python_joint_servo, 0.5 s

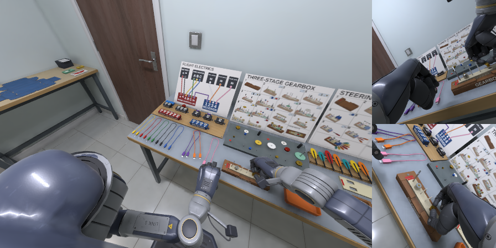R joints 61 76 -104 118 48 -52 40, 440 -134 37, 3 2 -100, 88 48 3, 2, tips 18 34 106, 18 57 108, 6 44 67, -10 41 60, -21 40 55. L joints -74 -18 3 117 -83 -72 86, 373 18 70, 76 -7 -65, -65 -9 -75, 0, tips 21 -44 80, 18 -48 125, 6 -43 74, -10 -40 66, -22 -38 60. Torso joints 509. Base. Camera 106 34 573, 64 31 -70, 43 -90 0
right.servo_j([1.058, 1.327, -1.809, 2.055, 0.830, -0.913, 0.701])
right.gripper.move(0.002)
right.move_thumb(0.018, 0.034, 0.106)
right.move_index(0.018, 0.057, 0.108)
right.move_middle(0.006, 0.044, 0.067)
right.move_ring(-0.010, 0.041, 0.060)
right.move_little(-0.021, 0.040, 0.055)
left.servo_j([-1.294, -0.309, 0.047, 2.036, -1.442, -1.264, 1.507])
left.gripper.move(0.000)
left.move_thumb(0.021, -0.044, 0.080)
left.move_index(0.018, -0.048, 0.125)
left.move_middle(0.006, -0.043, 0.074)
left.move_ring(-0.010, -0.040, 0.066)
left.move_little(-0.022, -0.038, 0.060)
torso.move(0.509)
base.move(0.000, 0.000, 0.000)

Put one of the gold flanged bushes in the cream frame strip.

right.servo_j([0.918, 1.341, -1.818, 2.077, 0.667, -1.119, 0.811])
right.gripper.move(0.000)
right.move_thumb(0.017, 0.036, 0.105)
right.move_index(0.018, 0.054, 0.106)
left.move_thumb(0.021, -0.044, 0.081)
left.move_index(0.017, -0.049, 0.125)
left.move_middle(0.006, -0.043, 0.075)
left.move_ring(-0.010, -0.041, 0.066)
left.move_little(-0.022, -0.039, 0.061)
